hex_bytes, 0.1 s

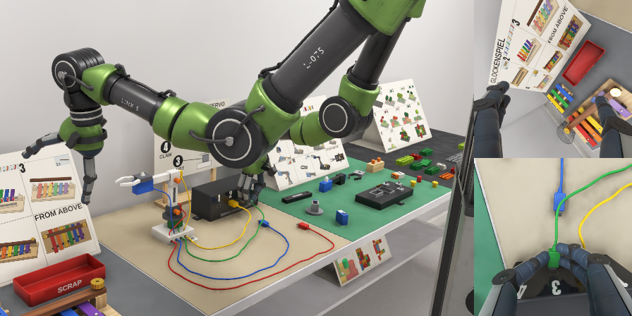R 73 651 1548, -8 100 -4, -67 -8 -73, 9, tips 0 -13 144, 12 13 146, -12 14 147. L -345 406 1051, -52 82 24, 79 57 -22, 126, tips 0 75 145, 12 -74 147, -12 -74 147. Base. Camera 706, 2 32 95, 100 -5 0

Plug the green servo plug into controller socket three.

7F57F77FF7E281879AFFB800800800800800800800800800800800800800800800000800800800800800800800800800800800800
